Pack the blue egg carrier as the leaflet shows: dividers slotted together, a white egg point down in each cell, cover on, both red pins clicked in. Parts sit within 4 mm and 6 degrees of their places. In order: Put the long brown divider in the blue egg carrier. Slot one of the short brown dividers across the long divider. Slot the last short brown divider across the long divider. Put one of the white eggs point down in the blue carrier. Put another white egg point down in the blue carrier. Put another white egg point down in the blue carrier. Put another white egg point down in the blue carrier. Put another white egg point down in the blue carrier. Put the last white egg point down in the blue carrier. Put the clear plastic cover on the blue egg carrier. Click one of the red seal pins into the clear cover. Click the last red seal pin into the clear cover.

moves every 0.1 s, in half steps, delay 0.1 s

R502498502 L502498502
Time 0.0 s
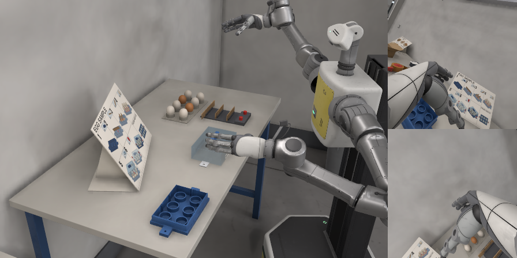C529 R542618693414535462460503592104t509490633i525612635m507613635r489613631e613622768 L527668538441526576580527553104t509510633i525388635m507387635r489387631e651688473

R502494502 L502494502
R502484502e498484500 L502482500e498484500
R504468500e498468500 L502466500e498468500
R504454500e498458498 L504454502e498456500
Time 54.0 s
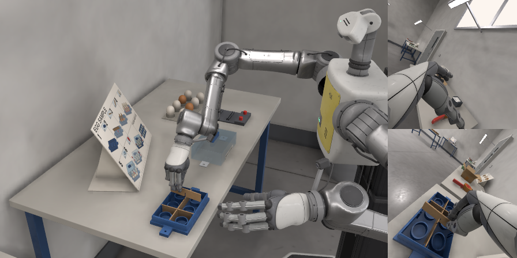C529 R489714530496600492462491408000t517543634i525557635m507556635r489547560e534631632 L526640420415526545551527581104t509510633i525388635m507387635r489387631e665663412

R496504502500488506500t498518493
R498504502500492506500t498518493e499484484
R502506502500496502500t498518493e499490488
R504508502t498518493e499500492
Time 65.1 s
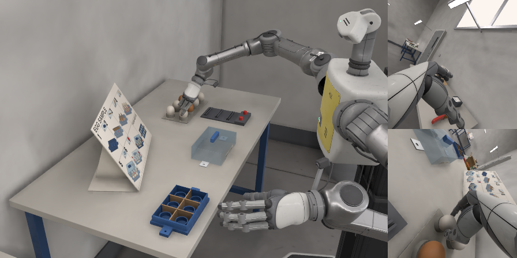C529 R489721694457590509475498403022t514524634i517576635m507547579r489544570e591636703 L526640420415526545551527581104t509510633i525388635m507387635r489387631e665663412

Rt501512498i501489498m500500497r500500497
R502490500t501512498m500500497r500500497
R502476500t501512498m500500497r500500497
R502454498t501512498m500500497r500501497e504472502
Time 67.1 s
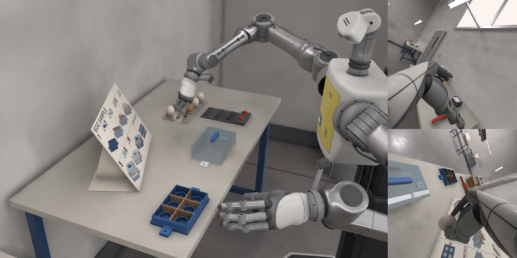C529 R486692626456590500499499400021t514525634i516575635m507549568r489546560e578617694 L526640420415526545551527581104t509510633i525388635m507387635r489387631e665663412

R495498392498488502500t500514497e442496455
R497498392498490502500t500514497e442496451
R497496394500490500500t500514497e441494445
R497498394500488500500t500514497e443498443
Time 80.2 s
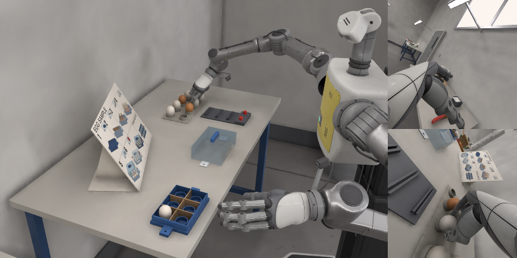C529 R503721727461590520451498413025t514522634i517579635m507547580r489544571e603636707 L526640420415526545551527581104t509510633i525388635m507387635r489387631e665663412

Rt500499500i499500500
Rt500505499i500495499m500500499r500500499
Rt500510498i501490498m500500497r500500497
Rt501514498i502487497m500500496
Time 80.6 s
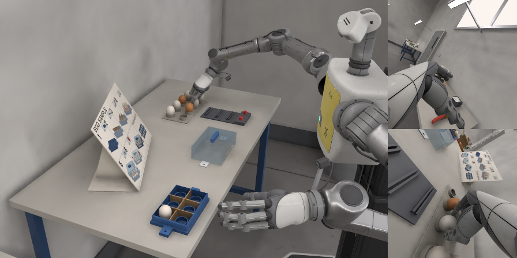C529 R503721727461590520451498413023t514523634i516576635m507547579r489544571e603636707 L526640420415526545551527581104t509510633i525388635m507387635r489387631e665663412

Rt501513498r500500497
Rt501514497i502487497m500500497r500500497
Rt501514497i501487497m500500497r500500497
R502490498t501514497m500500497r500501497
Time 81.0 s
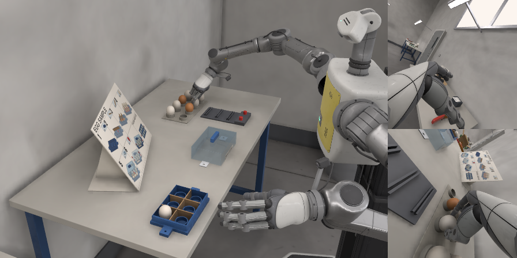C529 R503721727461590520451498413021t514524634i517575635m507547575r489544566e603636707 L526640420415526545551527581104t509510633i525388635m507387635r489387631e665663412

R502476498t501514497m500500497r500501497
R502452498t501514497m500500497r500501497
R503428492500498500500t501514497m500500497r500501497
R502410480500496500500t501514497m500500497
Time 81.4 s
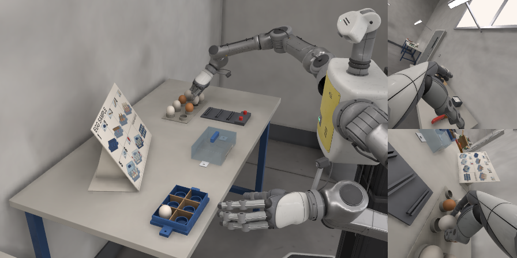C529 R503714726461590520451498413021t514524634i516575635m507547571r489545563e604633707 L526640420415526545551527581104t509510633i525388635m507387635r489387631e665663412

R501404460500494500500t501514497m500501498r500501498
R499414436500492500500t501514497m500501498
R497432416500490500500t501514497m500501499r500501499
R496454402498488500500t501514497e512468497
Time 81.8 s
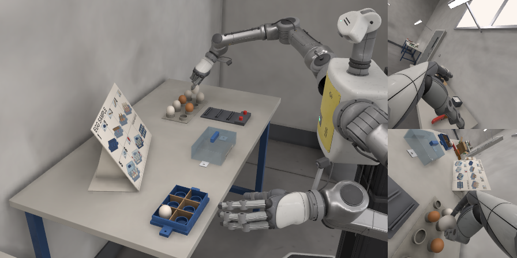C529 R503698718460590519454499411021t514524634i516575635m507548568r489546560e610623708 L526640420415526545551527581104t509510633i525388635m507387635r489387631e665663412

R497472394498488500500t501514497
R497486390498488500500t501514497
R497494390500486500500t501514497
R497498390500486500500t501514497
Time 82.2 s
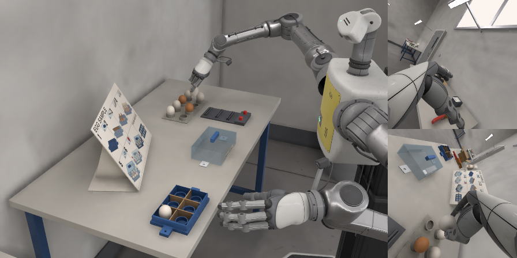C529 R502691693459590515463499407021t514524634i516575635m507548568r489547560e612618707 L526640420415526545551527581104t509510633i525388635m507387635r489387631e664663412

R497498388498486500500t501514497e482498496
R497498388498486500500t501514497e475498494
R497498390498486502500t501514497e469500493
R497498390498488502500t501514497
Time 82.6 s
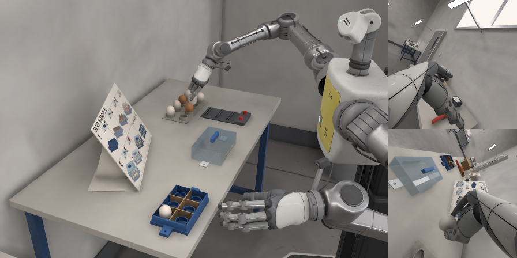C529 R501691669458590511472499404021t514524634i516575635m507548568r489547560e608618706 L526640420415526545551527581104t509510633i525388635m507387635r489387631e665663412

R497498390500488500500t501514497
R497498388500486500500t501514497
R497498390498486500500t501514497
R497498390498486502500t501514497e444506481
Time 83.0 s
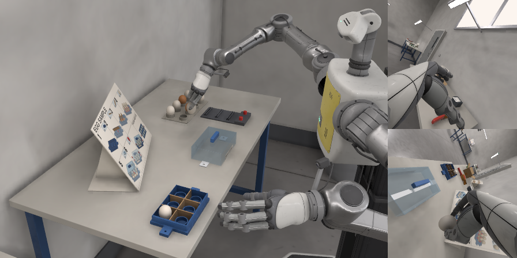C529 R500691646457590507481499402021t514524634i516575635m507548568r489547560e600619704 L526640420415526545551527581104t509510633i525388635m507387635r489387631e665663411

R497498390500488502500t501514497
R497498390500488500500t501514497
R497498390498486500500t501514497
R497498390498486502500t501514497
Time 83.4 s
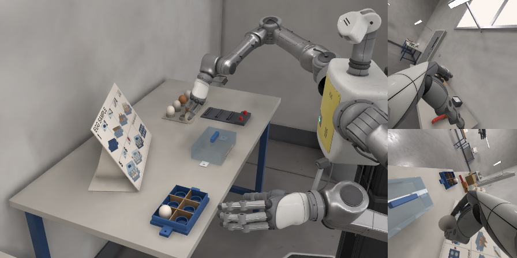C529 R498691622457590503491499400021t514524634i516575635m507548568r489547560e587621700 L526640420415526545551527581104t509510633i525388635m507387635r489387631e665663412

R497498392498488502500t501514497e433516461
R499498392498488500500t501514497
R499498392500486500500t501514497
R497496390500486502500t500514497
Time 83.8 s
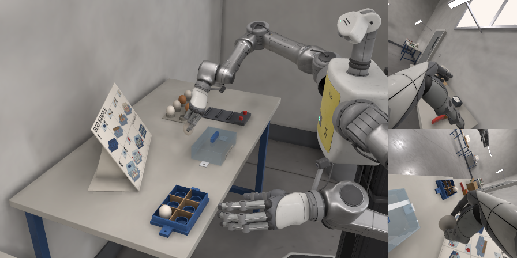C529 R497691598457590499500499400021t514524634i516575635m507548568r489547560e573624691 L526640420415526545551527581104t509510633i525388635m507387635r489387631e665663412

R497498392498486502500t500514497
R497498392498488500500t500514497
R497498392498488500500t500514497e434512425
R497496392498488502500t500514497
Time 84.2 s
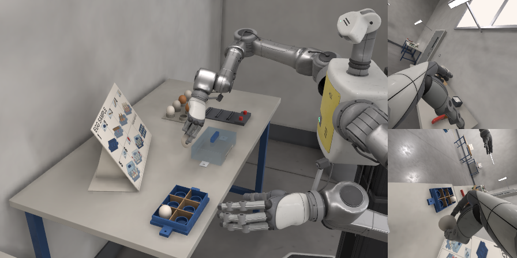C529 R496691577457590495509499400021t514524634i516575635m507548568r489547560e558629678 L526640420415526545551527581104t509510633i525388635m507387635r489387631e665663412

R497496392498486502500t500514497
R497498392500486502500t500514497
R497496392500488502500t500514497
R497498394498488500500t500514497
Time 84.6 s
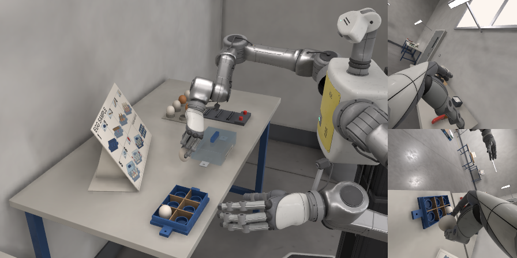C529 R495691550457590491519499402021t514524634i516575635m507548568r489547560e545631661 L526640420415526545551527581104t509510633i525388635m507387635r489387631e665663412

R497496392498486500500t500514497e462498405
R497500392498486502500t500514497e466502401
R497504394500488502500t500514497e471506396
R495512396498488502500t500514497e477514398
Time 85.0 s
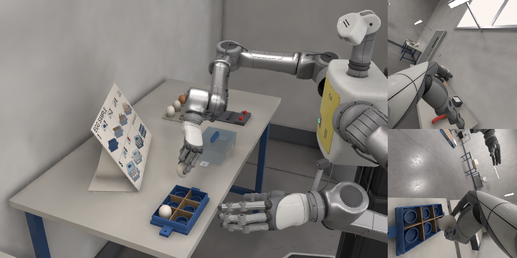C529 R493691526459590486529499404021t514524634i516575635m507548568r489547560e536632640 L525640420415526545551527581104t509510633i525388635m507387635r489387631e665663411

R496530400498488502500t500514497e483526395
R497542418498490502500t500514497
R499552446498494502500t500514497
R500550476498496500500t500514497
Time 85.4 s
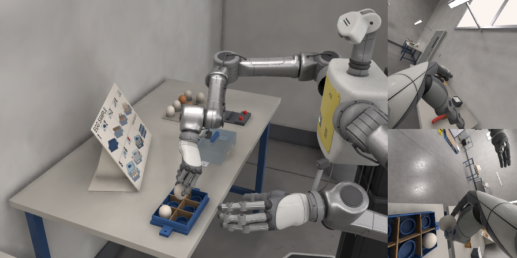C529 R493699506460590483536499407021t514524634i516575635m507548568r489547560e533636619 L526640420415526545551527581104t509510633i525388635m507387635r489387631e665663412

R500534496t500514497
R500516504t500514497
R502506504500500502500t500514497
Rt500514497
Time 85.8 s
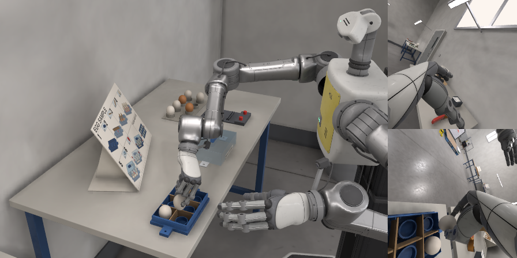C529 R492705504460590482537498407021t514524634i516575635m507548568r489547560e533641615 L526640420415526545551527581104t509510633i525388635m507387635r489387631e665663412

Rt500514497
Rt500514497
Rt500514497
Rt500514497
Rt500514497
Rt500514497
Rt500514497
